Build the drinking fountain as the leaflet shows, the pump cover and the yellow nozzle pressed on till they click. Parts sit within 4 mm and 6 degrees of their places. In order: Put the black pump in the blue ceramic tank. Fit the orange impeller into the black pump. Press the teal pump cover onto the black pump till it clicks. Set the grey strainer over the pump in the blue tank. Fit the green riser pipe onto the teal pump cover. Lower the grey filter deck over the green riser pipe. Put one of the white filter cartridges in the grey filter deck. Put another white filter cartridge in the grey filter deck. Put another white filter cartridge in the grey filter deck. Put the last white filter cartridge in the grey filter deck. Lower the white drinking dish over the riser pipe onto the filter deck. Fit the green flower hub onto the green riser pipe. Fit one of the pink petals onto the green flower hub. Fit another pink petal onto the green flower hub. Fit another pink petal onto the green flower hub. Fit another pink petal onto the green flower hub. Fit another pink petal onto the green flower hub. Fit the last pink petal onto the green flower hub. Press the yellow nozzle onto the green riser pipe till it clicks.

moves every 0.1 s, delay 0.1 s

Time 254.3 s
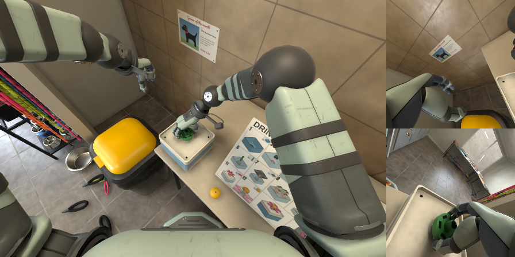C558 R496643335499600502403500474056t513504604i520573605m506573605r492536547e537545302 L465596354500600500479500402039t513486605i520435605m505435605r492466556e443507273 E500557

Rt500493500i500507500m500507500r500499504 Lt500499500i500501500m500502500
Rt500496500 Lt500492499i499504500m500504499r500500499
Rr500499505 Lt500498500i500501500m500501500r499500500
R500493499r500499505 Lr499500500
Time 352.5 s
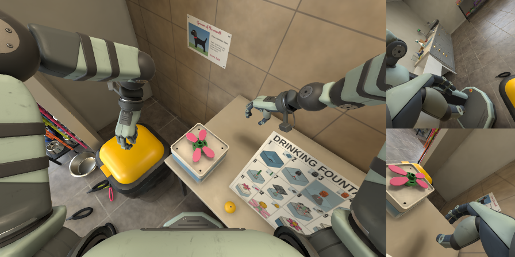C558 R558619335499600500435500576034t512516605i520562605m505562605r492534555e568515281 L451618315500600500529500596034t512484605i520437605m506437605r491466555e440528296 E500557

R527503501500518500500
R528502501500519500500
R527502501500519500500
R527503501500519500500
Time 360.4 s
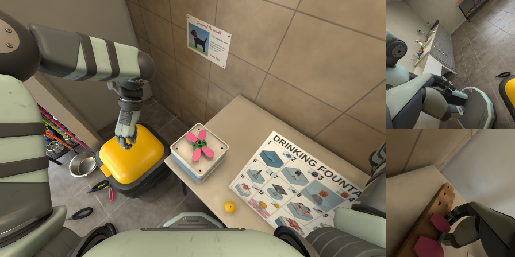C558 R665667268500600500559499419025t512520605i520558606m505557605r492534555e607561285 L451617315500600500529500596034t512484605i520437605m506437605r491466555e440528296 E500557

R499499499501500499500t501512497i499492498m500495499
R498498499504500496500r500500498
R498497498507500493500i499491498r500500498
R498496497508500492500r500500498
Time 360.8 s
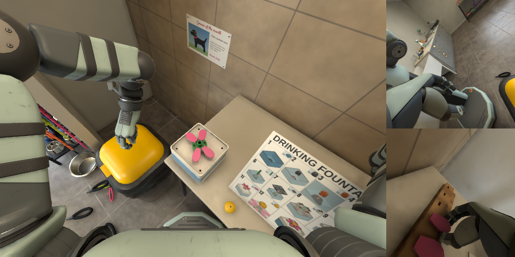C558 R664667268504600504559500419023t512521604i520558605m505556605r492534552e607560284 L451617315500600500529500596034t512484605i520437605m506437605r491466555e440528296 E500557

R497494497508500493500
R498492498t502511497r500500498
R499490499500500500500
R500489501497500503500
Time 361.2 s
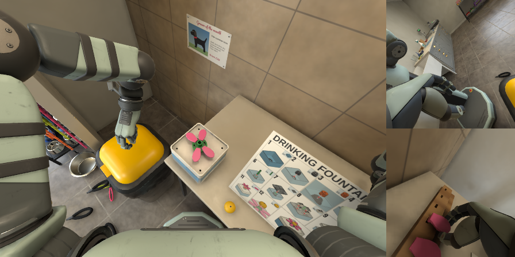C558 R664664268512599512559503419023t512521604i520558605m505556605r492534550e608556282 L451617315500600500529500596034t512484605i520437605m506437605r491466555e440528296 E500557

R499487503495499505500r500501498
R491479510495493504500
R481470518495488504500e476475514
R475467522494485504500
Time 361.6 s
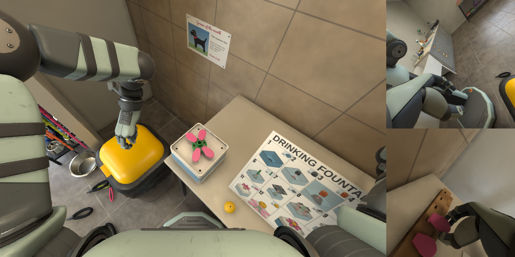C558 R661657271505600506564501423023t513521604i520558605m505555605r492535547e605551284 L451617315499600500529500596034t512484605i520437605m506437605r491466555e440528296 E500557

R472469525494483504500r499501499
R472472526497482502500
R472472526499482501500
R472472525500482500500
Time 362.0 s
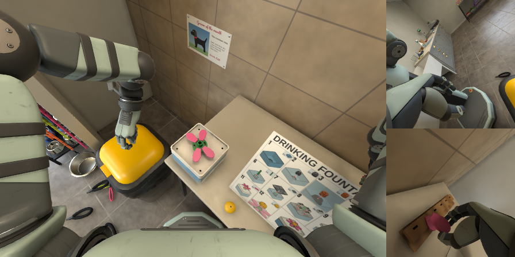C558 R650644282500600500582500442023t513521604i520558605m505555605r491536547e592538289 L451618315500600500529500596034t512484605i520437605m506437605r491466555e440528296 E500557

R472472525500482500500
R472471525500482500500
R471471526500483500500
R471471526500483500500
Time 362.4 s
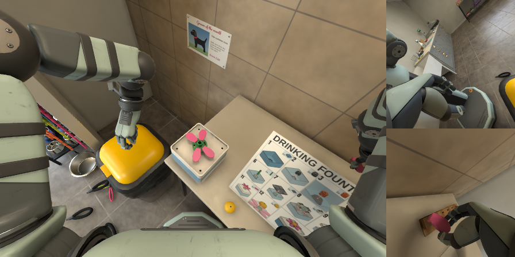C558 R638631294500600500594500467023t513521604i520558605m505555605r491536546e578527288 L451618315499600500529500596034t512484605i520437605m506437605r491466555e440528296 E500557

R472472525500482500500
R472472525500482500500
R473472525500483500500
R474473524500484500500
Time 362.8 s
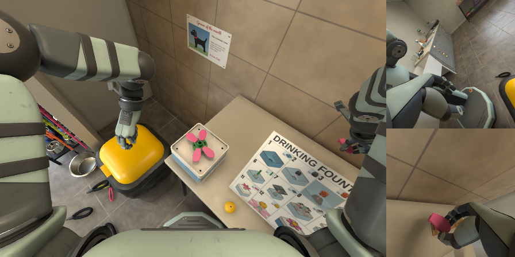C558 R626619306500600500600500493023t513521604i520558605m505555605r491536546e565517284 L451618315500600500529500596034t512484605i520437605m506437605r491466555e440528296 E500557

R476476521500485500500
R482482516501488500500
R487487511501492501500
R494493505500496501500
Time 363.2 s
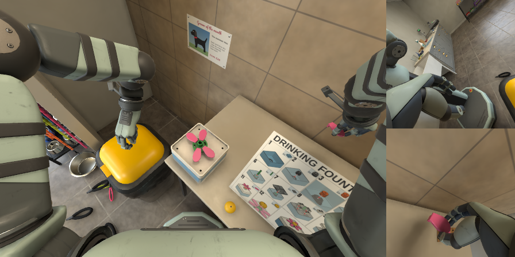C558 R617610316500600500599500514023t513521604i520558605m505555605r491536546e556511278 L452618315500600500529500596034t512484605i520437605m506437605r491466555e441528296 E500557

R498498501
hold
hold
R500499499
hold
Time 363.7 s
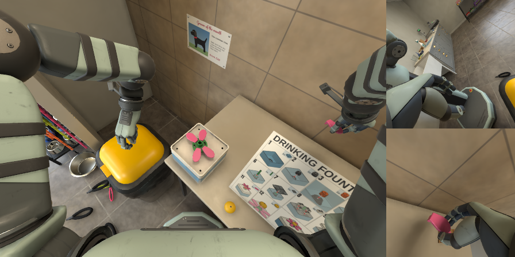C558 R616609317500600500599500516023t513521604i520558605m505555605r491536546e555510277 L451618315500600500529500596034t512484605i520437605m506437605r491466555e440528296 E500557

B499502505
B494507518
B488514536
B484519550
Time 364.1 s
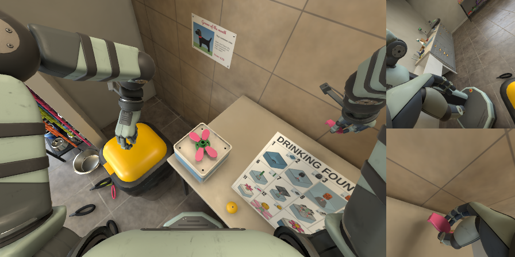C558 R616610316499600500599501516023t513521604i520558605m505555605r491536546e555510275 L451618315499600499529501596034t512484605i520437605m506437605r491466555e440528296 E500557

B481523559
B481523559
B483520552
R504502499500500500500 B488514538
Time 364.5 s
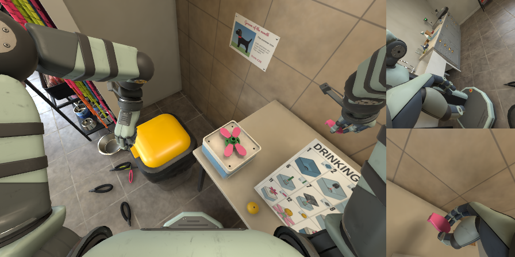C558 R617608317500600500599500516023t513521604i520558605m505555605r491536546e559510276 L452618315500600500529500596034t512484605i520437605m506437605r491466555e444528298 E500557

R506503500 B494507520
hold
hold
hold
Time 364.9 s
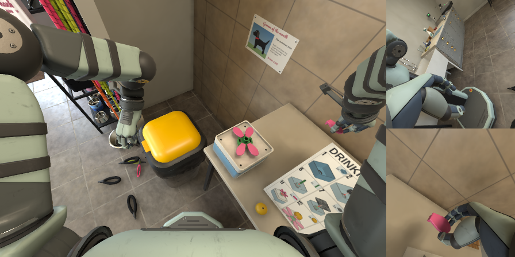C558 R617609317500600500599500516023t513521604i520558605m505555605r491536546e556511278 L452618316500600500529500596034t512484605i520437605m506437605r491466555e441528296 E500557

hold
hold
hold
hold
